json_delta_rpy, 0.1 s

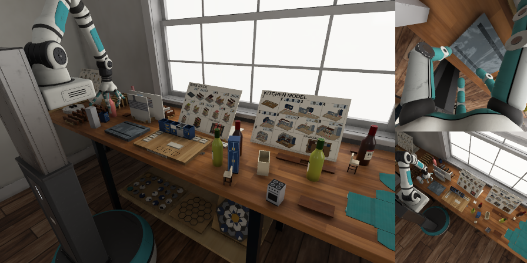R 408 214 188, -8 5 -100, -14 -99 -4, 70, tips 0 -43 147, 113 -37 129, 25 35 146, -25 35 147, -110 -36 132. Base. Camera -323 -1030 614, 71 54 -45, 58 -81 -6

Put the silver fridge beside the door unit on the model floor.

{"arm": {"position": {"x": -6.2, "y": 26.2, "z": 0.9}, "rotation": {"roll": -0.4, "pitch": 0.1, "yaw": 3.6}}}
